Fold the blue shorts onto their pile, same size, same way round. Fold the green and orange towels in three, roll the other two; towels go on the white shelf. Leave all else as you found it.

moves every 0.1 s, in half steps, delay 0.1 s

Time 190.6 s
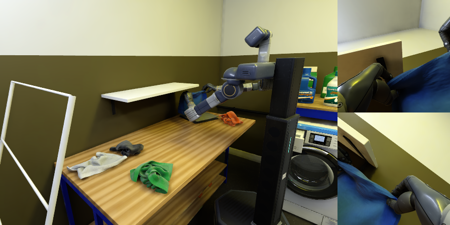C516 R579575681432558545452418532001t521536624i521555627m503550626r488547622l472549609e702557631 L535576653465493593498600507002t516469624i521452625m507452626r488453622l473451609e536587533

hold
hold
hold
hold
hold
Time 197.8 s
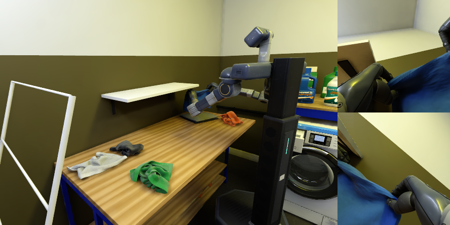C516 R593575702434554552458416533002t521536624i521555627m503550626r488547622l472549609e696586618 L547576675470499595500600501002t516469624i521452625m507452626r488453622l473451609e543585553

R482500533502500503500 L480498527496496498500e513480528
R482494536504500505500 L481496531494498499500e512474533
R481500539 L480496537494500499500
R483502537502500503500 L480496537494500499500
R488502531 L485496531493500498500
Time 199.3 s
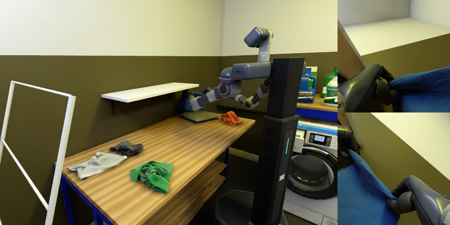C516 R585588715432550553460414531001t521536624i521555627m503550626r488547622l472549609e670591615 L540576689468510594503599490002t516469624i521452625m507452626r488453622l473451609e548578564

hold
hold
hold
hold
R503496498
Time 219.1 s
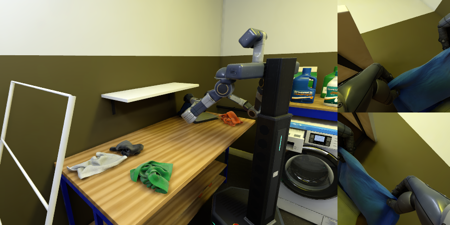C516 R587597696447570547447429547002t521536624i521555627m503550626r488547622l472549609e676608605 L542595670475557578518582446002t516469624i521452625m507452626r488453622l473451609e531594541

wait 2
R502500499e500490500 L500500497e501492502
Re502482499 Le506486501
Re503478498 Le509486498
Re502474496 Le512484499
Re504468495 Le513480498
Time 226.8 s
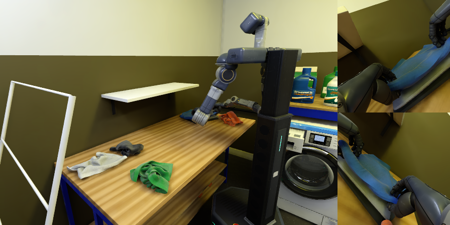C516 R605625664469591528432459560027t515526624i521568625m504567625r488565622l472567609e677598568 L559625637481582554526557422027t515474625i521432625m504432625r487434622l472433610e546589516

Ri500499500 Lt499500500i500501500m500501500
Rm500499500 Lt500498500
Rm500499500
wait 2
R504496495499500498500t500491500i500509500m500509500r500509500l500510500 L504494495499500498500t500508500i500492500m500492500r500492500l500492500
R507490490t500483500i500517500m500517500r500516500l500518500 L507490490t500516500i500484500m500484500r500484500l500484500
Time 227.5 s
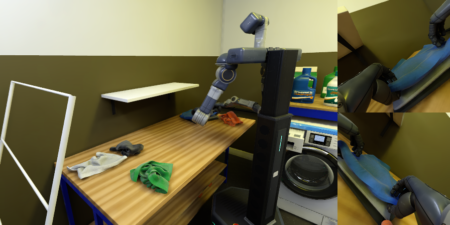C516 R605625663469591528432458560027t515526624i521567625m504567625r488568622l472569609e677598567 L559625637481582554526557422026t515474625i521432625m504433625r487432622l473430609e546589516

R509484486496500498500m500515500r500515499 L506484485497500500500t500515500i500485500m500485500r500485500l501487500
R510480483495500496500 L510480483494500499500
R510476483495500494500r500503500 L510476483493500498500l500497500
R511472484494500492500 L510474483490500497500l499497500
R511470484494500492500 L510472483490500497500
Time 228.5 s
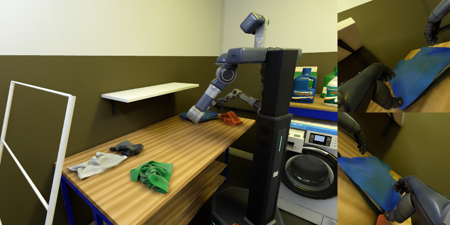C516 R610612656479596518428472564060t515509624i521584625m504584625r488585622l472587609e678598571 L563612629486590541529544415060t515490625i521416626m504416625r487416622l472413609e536583518

R502474499496500495500 L498478497e613566471
R503470500495500494500e508496541 L498486497497498500500e618560475
R504472502496500495500e508494541 L498494497e561526492
Le516506498
hold
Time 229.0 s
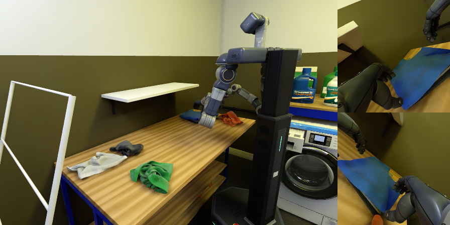C516 R611605657484598515427478565060t515509624i521584625m504584625r488585622l472587609e679597579 L563609629487592537530539413060t515490625i521416626m504416625r487416622l472413609e556593514

hold
R500498497
hold
Rt500505500i500496500m500497500r500497500l500496500
R494500502501498502500t500513500i500488500m500488500r500489500l500487500 L500500490501502502500
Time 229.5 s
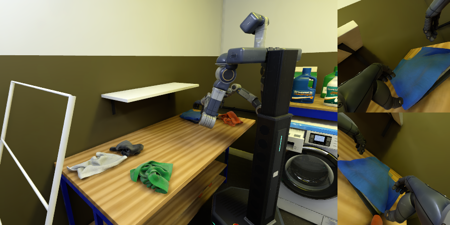C516 R610605657484598515427478565060t515509624i521584625m504584625r488585622l472586609e679597579 L563609629487592537530540413060t515490625i521416626m504416625r487416622l472413609e556593514

R485500506502496503500t500513500i500488500m500488500r500488500l500487500 L497500482504502502500
R476502511505494506500t500511500i500488500m500488500r500488500l500488500 L495500474506502501500
R468502514507494510500t500509500i500489500m500488500r500487500l500489500 L498502467506502501500
R464504515508494511500t500509500i500496500m500495500r500494500l500495500 L497502462507504502500
R460504517508492511500t500503500i500495500m500495500r500494500l501496500 L497502462508504504500
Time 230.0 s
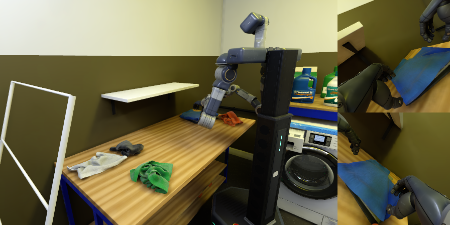C516 R604606660478596518426472561024t515526624i521565625m504565625r488566622l472567609e679597582 L562609623487590542527544414060t515490625i521416626m504416625r487416622l472413609e551590504

R461504519510492513500t500504500m500497500 L495504464507504502500
R461504519510492513500t501505498i500497499m500498499 L496504468507504502500e464470465
R460504520507494510500t500502500i500499500m500499500 L497500472507504502500e465470473
R460506520505496506500t501507498i500496499m500498499 L497500475506502501500e473474477
R460506520504498505500t502516495i500491498m500495499 L497500480503502500500e479478481
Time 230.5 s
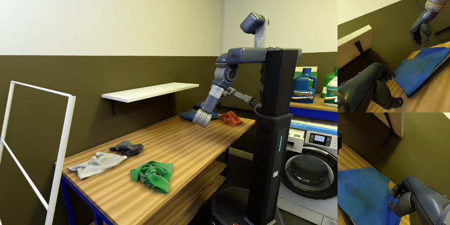C516 R592608666468592522425460553015t515532624i521562625m504562625r488562622l473564609e678595588 L561610614486586548523550417060t515490625i521416626m504416625r487416622l472413609e542582494

R458504521502500503500t500501500i500499500m500499500 L497500480503502500500e481480484
R459504523t499493502i500504501m500502501 L497500480e481480484
R459504523502500503500 L496500481503502500500e482480486
R459504523 L497498482e483480487
R459506523t500498501e469488525 L497498482501502502500e484482489
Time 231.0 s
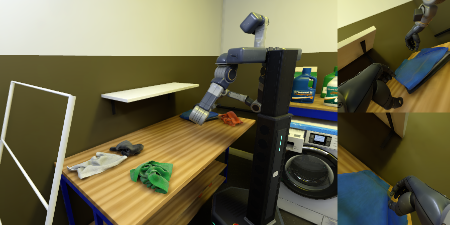C516 R580609673465591524426458552013t515533624i521561625m504562625r488562622l473564609e674591598 L559610609487585551522553418060t515490625i521416626m504416625r487416622l472413609e538577490

R461506524502500503500e463490517 L498500484501502502500e484482489
R461508521e463490517 L498500484503502500500e486482491
R462508523502502503500 L499500486e487484490
R461508521e465484521 L499500488503502500500e488484494
R464508522e463484517 L500498490e488484497
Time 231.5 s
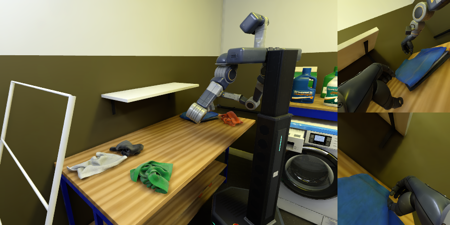C516 R569612680463590525427456552015t515532625i521562625m504562625r488562622l473564609e664588604 L558610606487584553520554418060t515490625i521416626m504416625r487416622l472413609e534572487

R463510520502500503500e464482519 L500500490501502502500e488486497
R464512519 L500500493503502500500e488488501
R466512518 Le490490503
R463516517503500500500
R460522517
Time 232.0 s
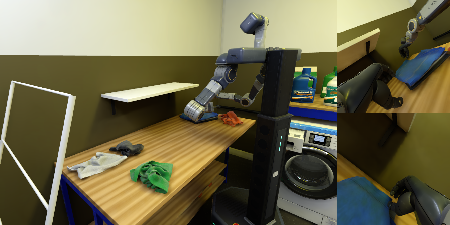C516 R558615685462589526427454551015t515532625i521562625m504562625r488562622l473564609e655581610 L558610604488583554519556419060t515490625i521416626m504416625r487416622l472413609e531569487

R467528512
R479530508
R491534504
R500536500
R503532498
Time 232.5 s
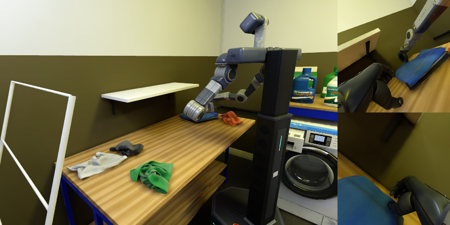C516 R551625689462589527427454551015t515532625i521562625m504562625r488562622l473564609e648575614 L558610604487583554519556419060t515490625i521416626m504416625r487416622l472413609e532569487

R503524498
R504518495
Rt499494501
Rt499492502 L500500503500502500500
R502512496t499491502
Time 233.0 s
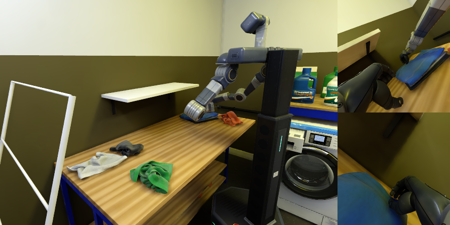C516 R551627689462588527428453551009t516538623i521562625m504562625r488562622l473564609e646574614 L558610604488583554518556419060t515490625i521416626m504416625r487416622l472413609e531569487

Rt499490503 L500500500
Rt499489503
Rt499488503
Rt499488503
Rt499487503 L500500503
Rt499486503
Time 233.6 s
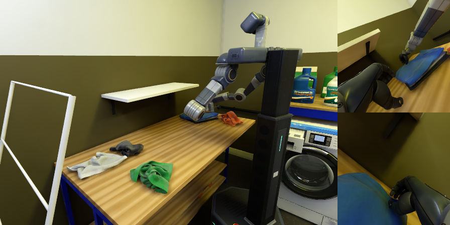C516 R551627689462588527428453551011t515536623i521562625m504562625r488562622l473564609e645574614 L558610604488583555518556419060t515490625i521416626m504416625r487416622l472413609e531569487

L500500503
Rt498485503
hold
Rt498484503
R505514494
R505508496t498484503
R505504496t498484502
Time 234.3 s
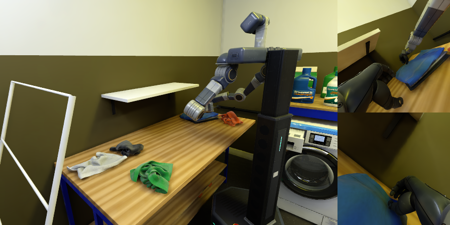C516 R550627689462588527428453551013t515534624i521562625m504562625r488562622l473564609e645573614 L558610604488583555518556419060t515490625i521416626m504416625r487416622l472413609e531569487

R506504498t498484502
R509506498
R510506500
R514508502t497487502
R515508504t496488501
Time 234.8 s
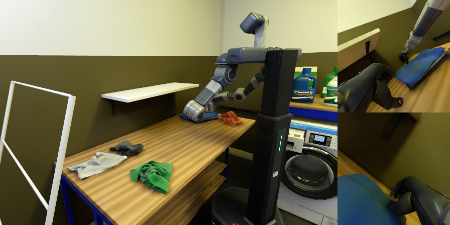C516 R550626690462588527428453551017t517530625i521562625m504562625r488562622l473564609e645573615 L558610604488583555518556419060t515490625i521416626m504416625r487416622l472413609e531569487

R519508509
R521508512t494489501
R522508513t493490501
R525510514t492491501
R523510511500500500500t491491501
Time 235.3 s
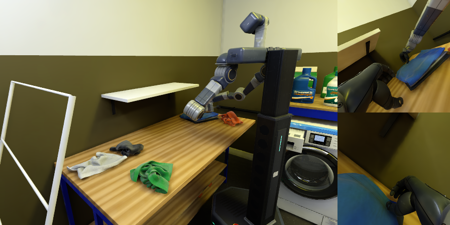C516 R553626693461588527428453551017t519529625i521562625m504562625r488562622l473564609e645572616 L558610604488583555518556419060t515490625i521416626m504416625r487416622l472413609e531569487

R516510505t490491501
Rt490492501
R510508500
Rt490492501
hold
hold
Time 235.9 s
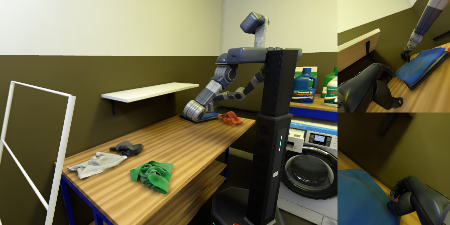C516 R554626694461588526428453551016t514531625i521562625m504562625r488562622l473564609e645572616 L558610604488583555518556419060t515490625i521416626m504416625r487416622l472413609e531569487

Rt492492500
hold
Rt493492500
Rt494492500
Rt495492501
hold
R511506502
R515506504t496492501
R518504507
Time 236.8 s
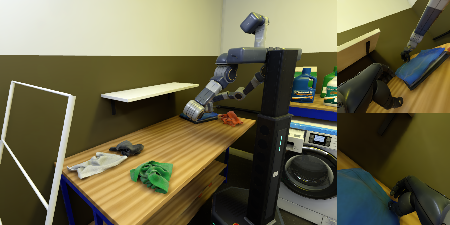C516 R555626695461588527428453551015t514532624i521562625m504562625r488562622l473564609e646572616 L558610604488583555518556419060t515490625i521416626m504416625r487416622l472413609e531569487

R519504509
hold
R512504503t496492501
R510504500
Rt496493501
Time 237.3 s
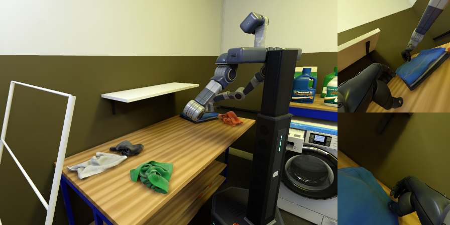C516 R556626696461588527428453551015t514531624i521562625m504562625r488562622l473564609e646572617 L558610604488583555518556419060t515490625i521416626m504416625r487416622l472413609e531569487

hold
hold
R510494500t496490501i500504500m500503500r500504500l500503500
R510482500t497480501i500512500m500512500r500510499l500511500
R506470498t498470499i500519500m500516500r500517500l499517501
R505462496t500470497i500518500m500518500l500517500
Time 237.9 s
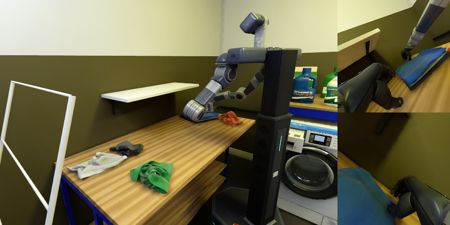C516 R557623697462588527428453551044t512514625i521574625m504573625r488572622l472576610e650573618 L558610605488583555518556419060t515490625i521416626m504416625r487416622l472413609e531569487

R507458492t501478497r500512500
R513460490t502498499l500505499
R519462489t502511501
R525464484t502513501l500501500
R532466479t501508501r500501500
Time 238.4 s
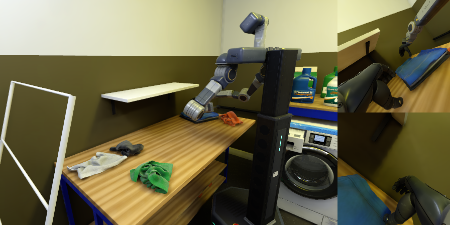C516 R561613694462588527428453551064t514505624i521584625m504584625r488584622l472587609e658576618 L558610604488583555518556419060t515490625i521416626m504416625r487416622l472413609e531569487

R537468475e538522487
R541470475e538522484
R543474473
R541476472
R540476473
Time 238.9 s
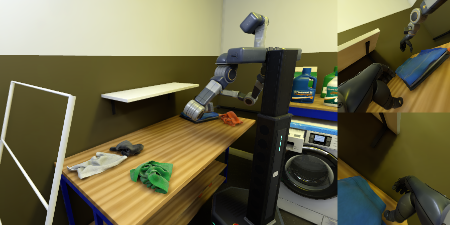C516 R571605688461588527428453551061t515509624i521584625m504584625r488585622l472587609e668584611 L558610604488583555518556419060t515490625i521416626m504416625r487416622l472413609e531569487

R538480474
R537482473
R534482472
R535484474
R537484473
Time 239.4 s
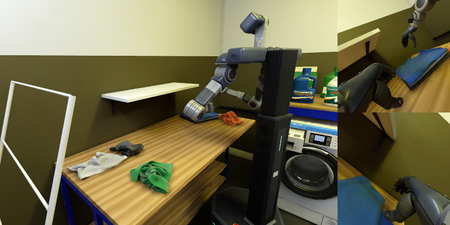C516 R581600680461588527428453551061t515509624i521584625m504584625r488585622l472587609e674589603 L558610604488583555518556419060t515490625i521416626m504416625r487416622l472413609e531569487

R536484471
R536486471
R536488471e518512474
R536488471
R536490468
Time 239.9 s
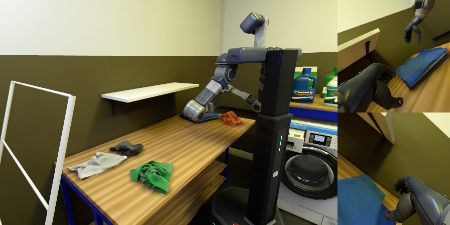C516 R591597673461588527428453551061t515509624i521584625m504584625r488585622l472587609e679593594 L558610604488583555518556419060t515490625i521416626m504416625r487416622l472413609e531569487

R535492469
R533492473
R526494478
R520498483
R510498490
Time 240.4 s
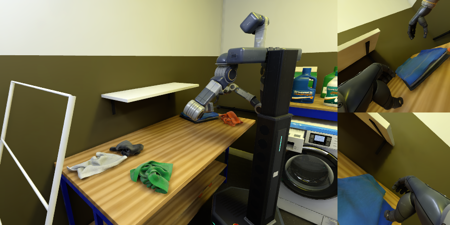C516 R598595666461588527428453551061t515509624i521584625m504584625r488585622l472587609e680596585 L558610604488583555518556419060t515490625i521416626m504416625r487416622l472413609e531569487

hold
hold
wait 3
R502500499
R503502500
hold
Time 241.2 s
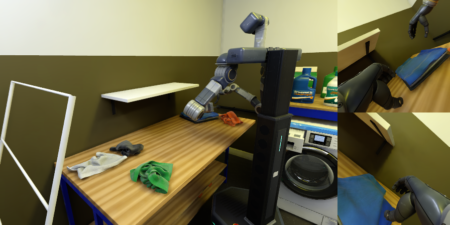C516 R599595666462588527428453551061t515509624i521584625m504584625r488585622l472587609e680596585 L558610604488583555518556419060t515490625i521416626m504416625r487416622l472413609e531569487

hold
hold
B499502501
B496506503
B491513506
R500496493 B485520510
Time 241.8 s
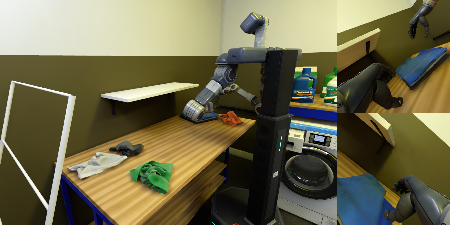C516 R597596664461588526428453551061t515509624i521584625m504584625r488585622l472587609e678596582 L557610603487583554518556419060t515490625i521416626m504416625r487416622l472413609e530569483

B480526514
B476532517
B472538519
B468542521
B465546523
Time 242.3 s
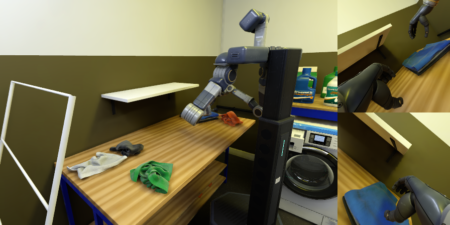C516 R580595642460588524425453546061t515509624i521584625m504584625r488585622l472587609e665596563 L543610577484583553523556420060t515490625i521416626m504416625r487416622l472413609e523569454

B463549525
B461552527
B459553528
B458554528
B458555528
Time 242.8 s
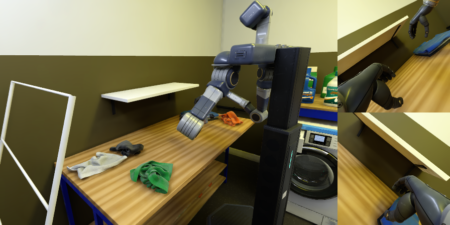C516 R554595602458588520420453538061t515509624i521584625m504584625r488585622l472587609e646596533 L524610535479583552531556423060t515490625i521416626m504416625r487416622l472413609e517569410

B459555528
B460553527
B462550526
B464547525
B467544523
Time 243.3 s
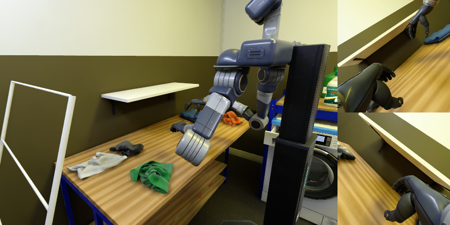C516 R532595559456588515417453529061t515509624i521584625m504584625r488585622l472587609e631596500 L509610489474583549539556427060t515490625i521416626m504416625r487416622l472413609e515569365

B470540520
B474535517
B478529515
B483523512
B488517509
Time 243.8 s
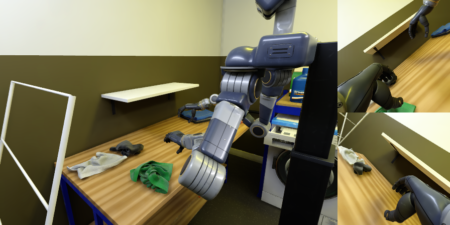C516 R520595529455588512415453523061t515509624i521584625m504584625r488585622l472587609e623596479 L502610457470583547544556430060t515490625i521416626m504416625r487416622l472413609e516569337

B493510505
hold
hold
hold
hold
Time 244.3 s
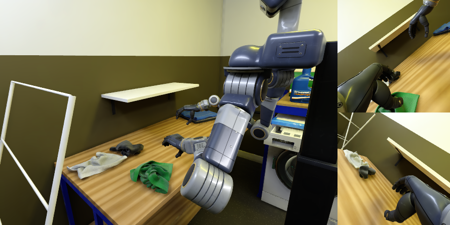C516 R518595524455588511415453523061t515509624i521584625m504584625r488585622l472587609e622596477 L501610452470583547545556430060t515490625i521416626m504416625r487416622l472413609e517569333

hold
hold
hold
hold
hold
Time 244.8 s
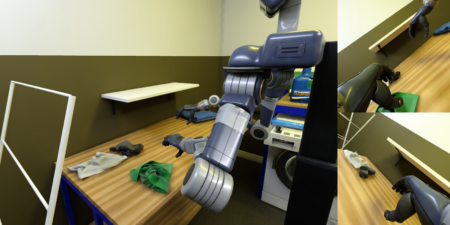C516 R518595524455588511414453522061t515509624i521584625m504584625r488585622l472587609e622596476 L501610452470583547545556430060t515490625i521416626m504416625r487416622l472413609e517569333

L503498500
L501490504503502500500
L496478511508504501500
L491466519514508502500
L488454524520512503500
